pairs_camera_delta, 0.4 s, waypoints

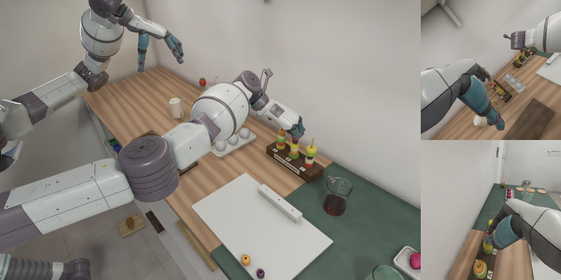R 299 -25 981, 50 49 71, 55 46 -70, 0, tips 29 43 153, 24 72 155, 9 55 86. L -178 -275 988, 11 79 60, -94 28 -19, 119, tips 21 14 152, 30 -130 154, 6 -130 154. Base. Camera 756, -11 -79 -60

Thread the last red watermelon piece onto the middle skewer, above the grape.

R: position x=+3 y=+5 z=+5 rotation rx=-0.8 ry=-0.3 rz=+0.6 thumb thumb_x=-1 thumb_y=+0 thumb_z=-1 index index_x=+0 index_y=-1 index_z=+0 middle middle_x=+0 middle_y=+0 middle_z=-1 | L: position x=+4 y=+1 z=+2 rotation rx=-0.1 ry=-0.1 rz=+0.1 | base forward=+0 left=+0 turn_left=+0.0
